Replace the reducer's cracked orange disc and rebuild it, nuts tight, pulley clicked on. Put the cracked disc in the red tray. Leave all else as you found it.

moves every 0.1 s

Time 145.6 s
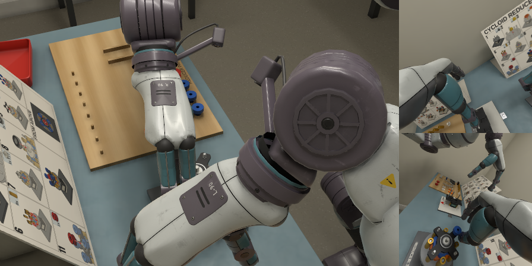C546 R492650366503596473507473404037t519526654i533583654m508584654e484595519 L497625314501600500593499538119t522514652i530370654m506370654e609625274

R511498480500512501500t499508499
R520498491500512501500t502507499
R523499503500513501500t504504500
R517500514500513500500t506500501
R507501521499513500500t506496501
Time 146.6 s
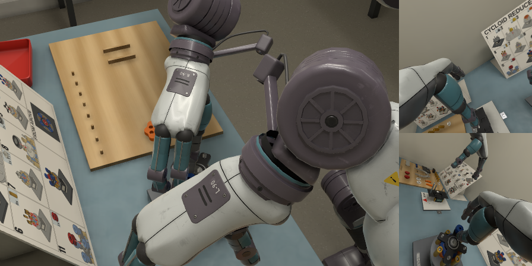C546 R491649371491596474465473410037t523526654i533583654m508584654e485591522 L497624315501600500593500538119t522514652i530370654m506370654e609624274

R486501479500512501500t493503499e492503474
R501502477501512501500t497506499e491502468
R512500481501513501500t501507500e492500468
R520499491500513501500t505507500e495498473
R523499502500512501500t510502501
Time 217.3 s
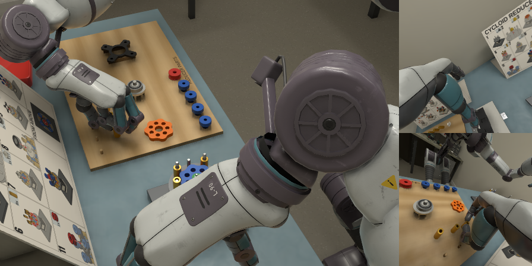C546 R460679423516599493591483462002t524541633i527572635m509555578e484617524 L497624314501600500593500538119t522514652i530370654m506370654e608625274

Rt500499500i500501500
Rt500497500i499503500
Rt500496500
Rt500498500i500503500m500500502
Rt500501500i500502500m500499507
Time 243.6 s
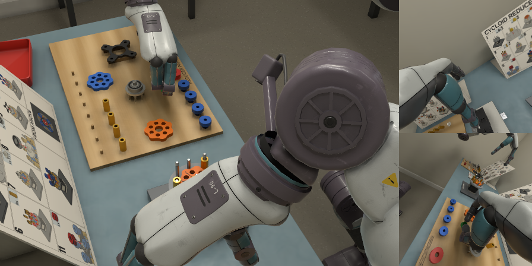C546 R482674447502600493521493403002t525541633i527570636m509556579e518607577 L497624314501600500593500538119t522514652i530370654m506370654e609625274

R499520501t500503499m500500501
R500511500i500497499m500499502
R501508500t500502499i500498499
R500504500500500501500t500501500i500499500m500500499
Rt500499500i500501500
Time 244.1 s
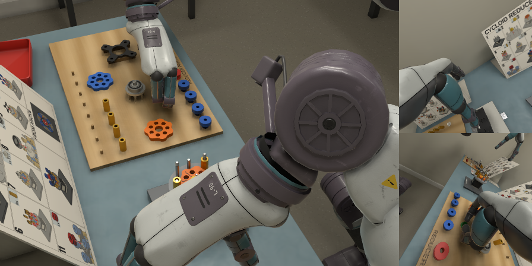C546 R482681448502600494521493403002t525541633i527570636m509555581e517608576 L497624314501600500593500538119t522514652i530370654m506370654e609625274

R500501500
Rt500498500i500502500
Rt500496500i499506500m500499505
Rt500494500i499509500m500498509
Rt500494500i499509500m500498509
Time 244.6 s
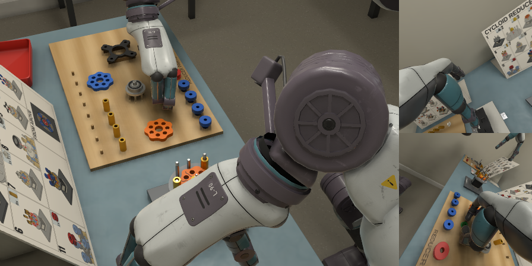C546 R481681448501600494521494403007t525538633i527574636m509555582e517609576 L497624314501600500593500538119t522514652i530370654m506370654e609625274

Rt499497500m500500508
Rt499500500m500501505
Rt500501500
Rt500501500
Rm500500501
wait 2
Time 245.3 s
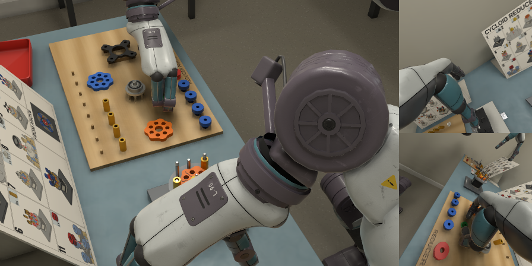C546 R481681448501600494521494403013t524535633i526582636m509554593e517609576 L497624314501600500593500538119t522514652i530370654m506370654e609625274

R500491500
R500481499
R501467495500504500500
R502460491501510500500t500498500i500502500e502487502
R504467484501518500500t500495500i499505499e502487499
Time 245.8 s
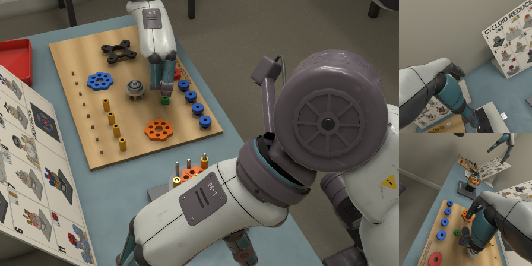C546 R482667445500600494512494401014t524534633i526583636m509554593e518606577 L497624314501600500593499538119t522514652i530370654m506370654e609625274

R506481478501524500500t500492500i499508499e499488499
R506489476500527500500t500490502i498510502e496489495
R506488475500527500500t497489508i498510508
R507489475500527500500i498507507
R507489475500528501500
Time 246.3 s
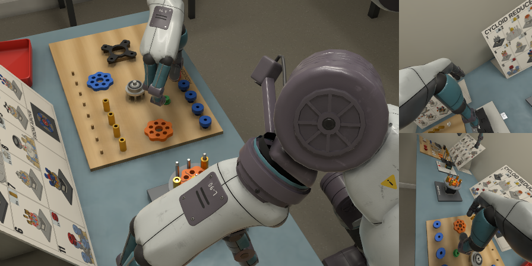C546 R485661434499600496469496405035t522520640i523596642m509554593e515599573 L497624314501600500593499538119t522514652i530370654m506370654e608625274

R506489475500528501500t499499501
R507489474500528501500
R507489472501530500500t501500500
R508488470501533500500t502500500
R508487468501534501500
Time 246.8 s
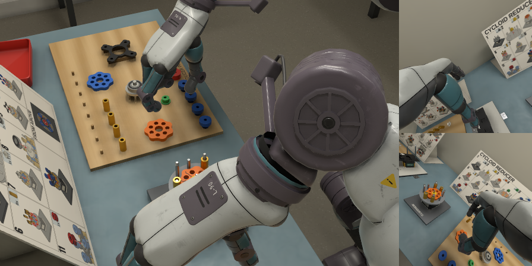C546 R488655420498600497425496434036t522519641i523597643m509554593e501590555 L497624314501600500593499538119t522514652i530370654m506370654e608625274

R509490467501535501500e465469424
R509494465501537500500e467469415
R509497465502538500500e472472407
R510499464502539500500e478478403
R510501462502540500500e484485402
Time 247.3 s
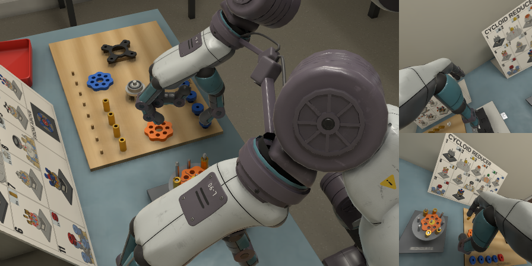C546 R493651401498600498400498503036t523519641i523597643m509554593e486577513 L497624314501600500593499538119t522514652i530370654m506370654e608625274

R510503461502541500500e490493404
R511504459502544499500e498495404
R511504460502543499500e510480412
R509502468502534500500e519467431
R506500479502522500500e520468454
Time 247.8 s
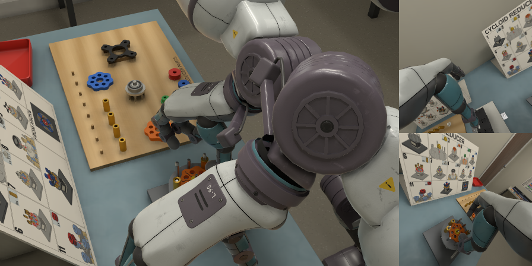C546 R498653384499600501422499563036t523519641i523597643m509554593e488568470 L496624314501600500593499538119t522514652i530370654m506370654e608625274

R503500491501511500500e512482477
R501500498
hold
hold
R500509500
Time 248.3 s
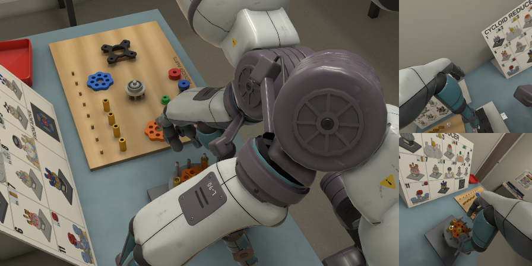C546 R499653381499600502429498570036t523519641i523597643m509554593e491564464 L497624314501600500593499538119t522514652i530370654m506370654e608625274

R501517500
R500523500
R500523500
R500518500499499500500
R501512500t500501497i500498497
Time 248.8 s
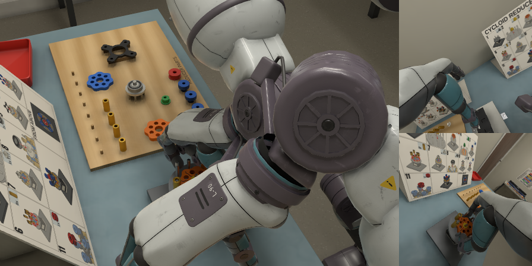C546 R499663381499600501428499569036t523519641i523597642m509554593e489570462 L497624314501600500593499538119t522514652i530370654m506370654e608625274

R500506500t501505492i502495492
R500504500
Rt500504495i501496496
Rt500503499i500496500
Rt500499503i500499500
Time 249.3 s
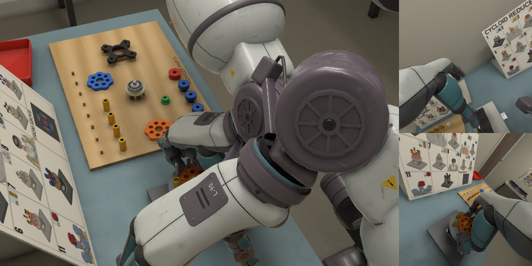C546 R499665381499600501428499569029t524524634i524591636m509554593e489571462 L497624314501600500593500538119t522514652i530370654m506370654e608625274

Rt500502502i500497499m500500498
Rm500499496
Rt500504498i500497499
Rm500500496
R500499500
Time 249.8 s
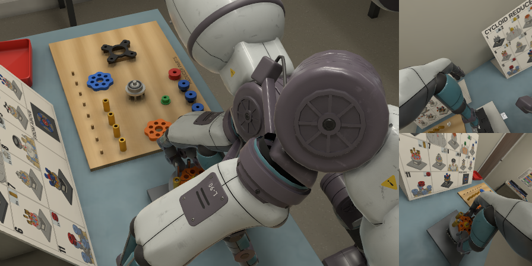C546 R499664381499600501428499569028t524524635i525591635m509553588e489571462 L497624314501600500593500538119t522514652i530370654m506370654e608625274

R500497500t501505499i501496499m500500497
R500495500i501495499m500500497e502494501
R500495500
R500495500t500506498i500494498m500500497
R500494500
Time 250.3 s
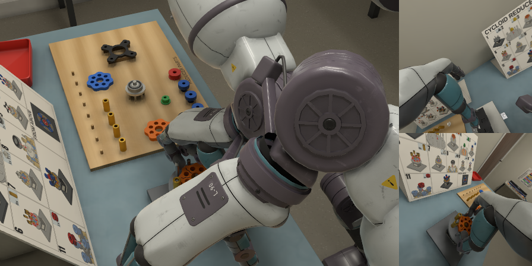C546 R499663381499600501428499569028t524524635i525591635m509554584e489569462 L497624314501600500593500538119t522514652i530370654m506370654e608625274

R500488500t500508498i501493498m500500497
R500482500
R500477500m500501497
R500478500
R500486500
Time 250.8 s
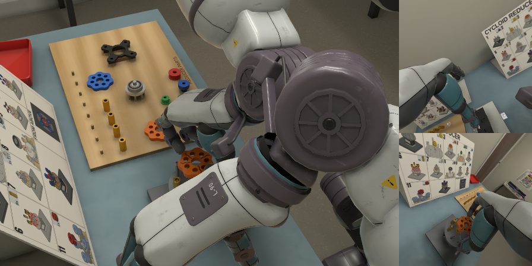C546 R499653381499600501428499569029t524524635i525591635m509555580e490565464 L497624314501600500593500538119t522514652i530370654m506370654e608625274

R500495500m500501499
hold
hold
R494500509500497500500e499497512
R488499520500493500500e497497526
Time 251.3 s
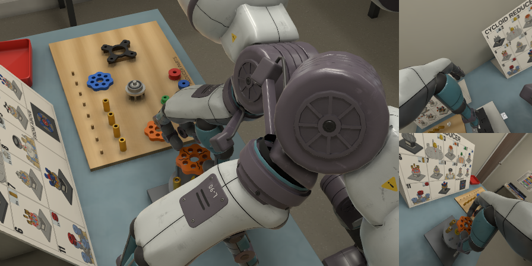C546 R497652383499600501426498567029t524524635i525591635m509556579e491564466 L497624314501600500593499538119t522514652i530370654m506370654e608625274

R479498534500488500500e495497546
R472498544500484500500e495499562
R467498551500482500500e498500575
R466500553500481500500e502503581
R466501554499480500500e507509585
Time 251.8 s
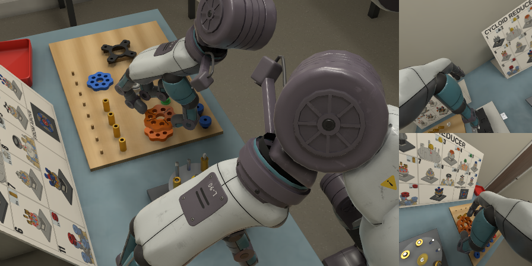C546 R482652407499600501409499542029t524524635i525591635m509556579e489564498 L497624314501600500593500538119t522514652i530370654m506370654e608625274

R466504554499480500500e511516586
R466506554500480500500e516520585
R465508554500480500500e522524583
R465508554499480500500e528529582
R466509554499481500500e532532578
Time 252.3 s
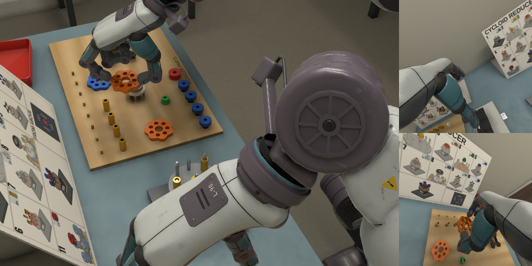C546 R464655435499600501400499506029t524524635i525591635m509556579e498575542 L497624314501600500593500538119t522514652i530370654m506370654e609625274

R466508553499481500500e535534570
R467508551499481501500e536545565
R466508551499481501500e536557559
R465509554499480500500e538555552
R463510555499480500500e537539541
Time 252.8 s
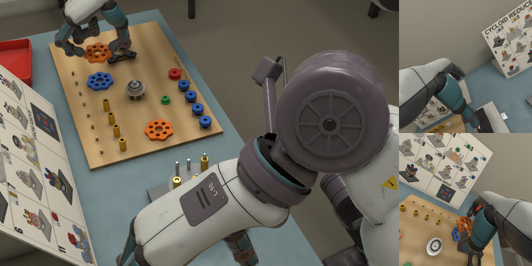C546 R446659462499600501404499470029t524524635i525591635m509556579e516598574 L497624314501600500593500538119t522514652i530370654m506370654e609625274

R461509553499479500500e532522530
R457508547499478500500e521512518
R452508541499477500500
R446509529499477500500
R442509517499477501500
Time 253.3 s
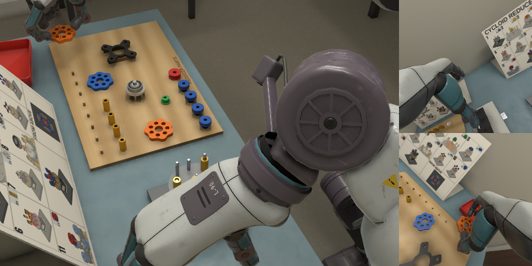C546 R421664483500600499424499435029t524524635i525591635m509556579e523604581 L497624314501600500593500538119t522514652i530370654m506370654e609625274

R440509501500477501500e464494466
R440508488500478501500e455495454
R442505480500480501500e452499448
R448506479500482501500e457506448
R463509484500487501500e469508459
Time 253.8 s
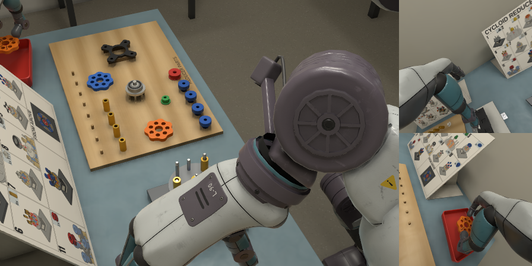C546 R392668476500600498453499412029t524524635i525591635m509556579e501604558 L497624314501600500593499538119t522514652i530370654m506370654e608625274

R479513491500493501500
R491509498
hold
R500500501501500501500
hold
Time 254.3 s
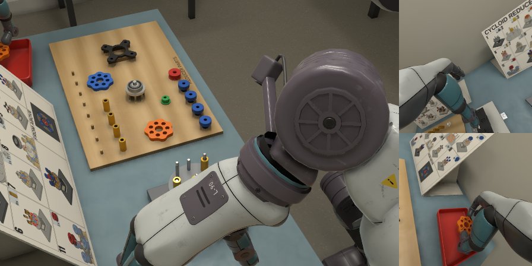C546 R389671475499600499456499410029t524524635i525591635m509556579e496606551 L497624314501600500593500538119t522514652i530370654m506370654e608625274

R500501499
R500508500
R501517500500499500500
R501523501
R500523500
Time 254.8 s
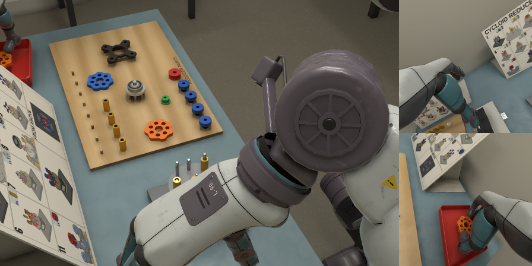C546 R389678475499600499457499410029t524524635i525591635m509556579e496609551 L497624314501600500593500538119t522514652i530370654m506370654e608625274

R500519500
R500512500t501507498i501494499e498503498
R500505500t500503499i500498499e498499498
R500499500t500500501i500500499
R500497500t500499502i500501500
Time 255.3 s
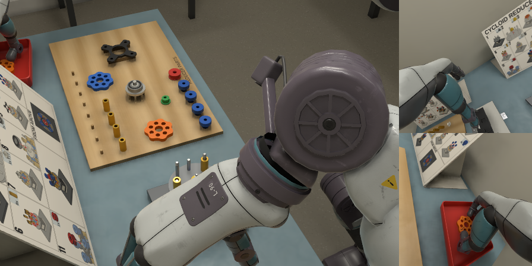C546 R389682474499600499457499410029t524524635i525591635m509556579e496611550 L497624314501600500593500538119t522514652i530370654m506370654e608625274

R500496500t498498503
Rt498497504i499503504m500499502
Rt497497505i499505507m500499507
R500500500t498498502m500498509
Rt501499500i499501502m500499509
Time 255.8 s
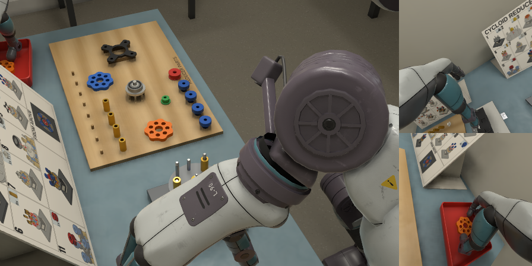C546 R389681474499600499457499410035t521520640i524597642m509554587e496610550 L497624314501600500593499538119t522514652i530370654m506370654e609625274

R500499500m500500507
R500490500
R500479500
R500473500
R500474500m500500501
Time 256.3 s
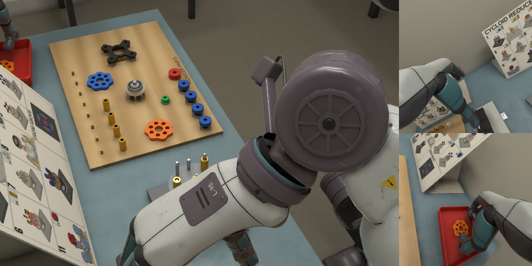C546 R389673474499600499457499410035t523520640i523596641m509554592e496608551 L497624314501600500593500538119t522514652i530370654m506370654e608625274

R500482500e499491499
hold
hold
hold
R509500504500504500500t500500501i500501501
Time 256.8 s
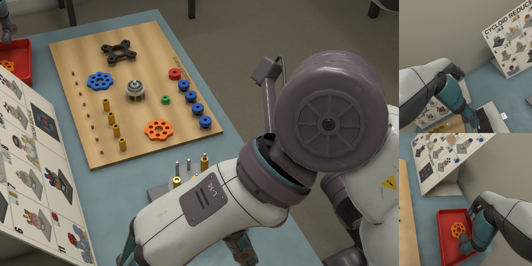C546 R389670474499600499457499410035t523520640i523596641m509554593e496606551 L497624314501600500593499538119t522514652i530370654m506370654e609625274

R521499508500509500500
R535497514500516500500
R546496517499521500500e539491549
R552497514499524500500e544493547
R553498509499525500500e542497541
